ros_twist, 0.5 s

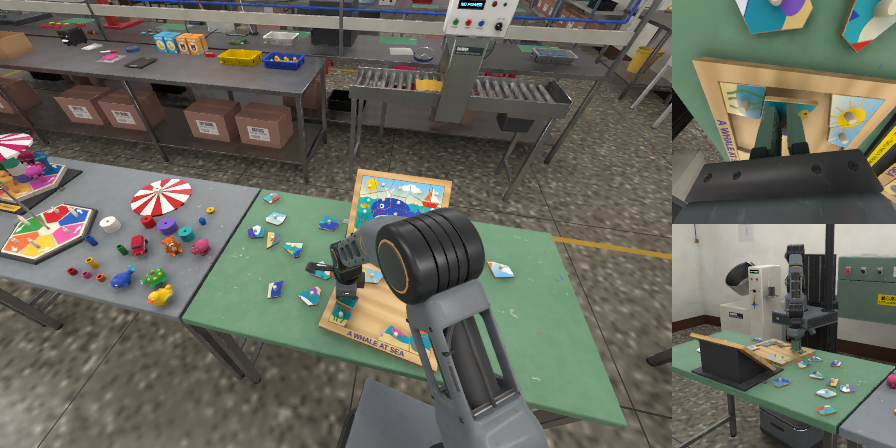R 387 319 55, 0 -1 -100, 95 31 -1, 11. Base. Camera 13 197 776, 63 26 -74, 38 -92 0

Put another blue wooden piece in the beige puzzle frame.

twist: {linear: {x: 0.000, y: 0.001, z: -0.031}, angular: {x: 0.00, y: 0.00, z: 0.00}}
gripper: {position: 0.000}
cmd_vel: {linear: {x: 0.000, y: 0.000}, angular: {z: 0.000}}
